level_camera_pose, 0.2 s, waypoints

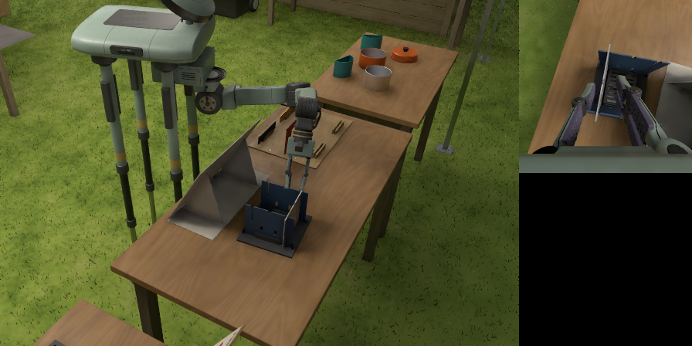R 150 988 1259, -11 88 -47, -98 0 22, 34. Base. Camera 1183, 2 60 80, 100 -3 0
R538747565489588453402500522034 B500500500

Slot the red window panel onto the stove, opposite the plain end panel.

R539745577502589455400500495034
